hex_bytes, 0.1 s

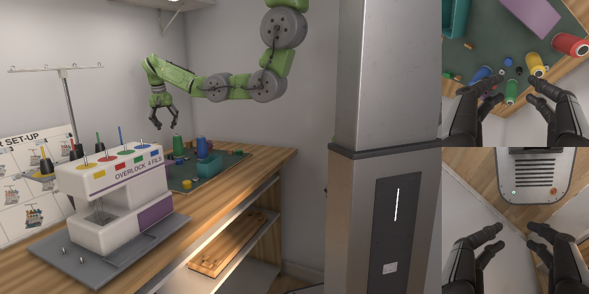R 465 586 1119, 0 100 0, -97 0 -22, 40, tips 18 -28 146, 18 28 147, -18 28 147, -18 -28 147. L -253 234 1229, 3 97 24, -100 3 -2, 40, tips 18 28 147, 18 -28 147, -18 -28 146, -18 28 146. Base. Camera 1236, -2 27 96, 100 7 0

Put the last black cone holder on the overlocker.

800800800800800800AEE80080080080080080080080080080080080073081D8E28357E68B8AE8800800800800800800800800800800800800800800800
